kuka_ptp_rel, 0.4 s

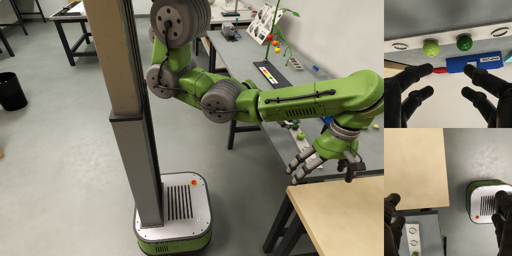R joints 33 -17 82 50 114 155 -96, 427 -420 974, 0 0 -100, -100 4 0, 126, tips 18 -74 147, 18 74 147, -18 74 147, -18 -74 147. L joints -37 -23 43 71 -24 -48 -41, 559 -46 873, 85 -16 -51, 24 96 11, 41, tips 19 28 147, 18 -28 146, -18 -29 147, -18 28 147. Torso joints 740. Base. Camera 48 -768 1456, 8 77 -63, 99 -10 -1

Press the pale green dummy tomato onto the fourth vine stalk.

R: PTP_REL {A1 -0.02, A2 -0.09, A3 0.08, A4 0.04, A5 -0.03, A6 0.03, A7 -0.01}
L: PTP_REL {A1 -4.08, A2 3.99, A3 -1.94, A4 -3.01, A5 -3.80, A6 -1.91, A7 5.94}
L: GRIP(40.7)
